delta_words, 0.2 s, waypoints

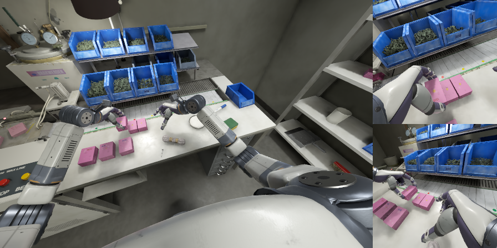R -142 474 431, -63 70 -34, -47 0 88, 65, tips 15 -8 124, 15 101 125, 6 44 75, -10 40 66, -21 39 59. L -339 490 435, 35 93 14, 34 1 -94, 67, tips 15 -6 125, 24 -88 125, 6 -89 125, -10 -40 58, -21 -40 52. Base. Camera 1331, 0 76 65, 100 0 0

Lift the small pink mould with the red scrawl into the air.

R left 18 down 6 near 10 close 1t500500500i500500500m500499499r500500500l500500500 L right 46 up 12 near 25 ccw 3 close 15t504452487i498528496m499524495r500500499l500500500
